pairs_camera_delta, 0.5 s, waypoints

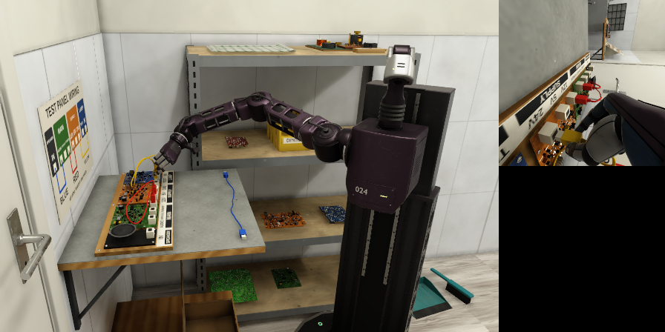R -312 20 1280, -73 68 8, 20 32 -92, 7, tips 14 23 105, 13 48 105, 6 37 56, -9 35 50, -19 34 45. Base. Camera 1434, 2 -93 -37

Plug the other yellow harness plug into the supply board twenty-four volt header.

position x=+0 y=+7 z=+3 rotation rx=-0.3 ry=-0.3 rz=+0.0 grip=-7 thumb thumb_x=+0 thumb_y=+8 thumb_z=-2 index index_x=+1 index_y=-7 index_z=-2 middle middle_x=+0 middle_y=+0 middle_z=+0 ring ring_x=+0 ring_y=+0 ring_z=+0 little little_x=+0 little_y=+0 little_z=+0 | base forward=+0 left=+0 turn_left=+0.0
